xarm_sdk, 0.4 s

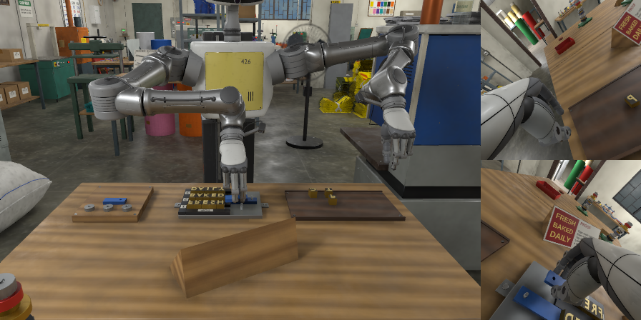R 598 -54 56, 2 0 -100, 99 -14 1, 19, tips 15 31 134, 26 66 135, 7 67 135, -11 47 60. L 604 372 132, 0 -1 -100, -100 9 0, 14, tips 15 -29 134, 16 -73 136, 7 -47 80, -11 -43 71. Base. Camera 1478 -184 478, -93 14 -34, 15 99 0
right.set_servo_cartesian([598.4, -53.9, 55.9, 179.2, -0.2, 82.2])
right.set_gripper_position(156)
right.move_thumb(15.4, 31.1, 134.1)
right.move_index(26.0, 66.0, 135.3)
right.move_middle(6.8, 66.6, 135.3)
right.move_ring(-11.0, 46.5, 60.0)
left.set_servo_cartesian([604.0, 372.2, 131.8, -179.8, -0.3, -95.2])
left.set_gripper_position(115)
left.move_thumb(15.1, -29.4, 134.2)
left.move_index(16.2, -72.6, 135.9)
left.move_middle(7.0, -46.6, 80.1)
left.move_ring(-10.5, -43.5, 71.4)
base.move(0.0, 0.0, 0.0)

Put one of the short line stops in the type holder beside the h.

right.set_servo_cartesian([599.0, -56.0, 56.0, 179.2, -0.2, 82.2])
right.set_gripper_position(33)
right.move_thumb(16.3, 47.7, 129.5)
right.move_index(24.6, 57.9, 132.8)
right.move_middle(6.9, 58.7, 132.1)
right.move_ring(-11.0, 46.0, 60.2)
left.set_servo_cartesian([603.9, 372.0, 131.9, -179.8, -0.2, -95.2])
left.move_thumb(14.9, -29.5, 134.2)
left.move_index(16.0, -72.4, 135.9)
left.move_middle(6.9, -46.6, 80.2)
left.move_ring(-10.5, -43.5, 71.5)
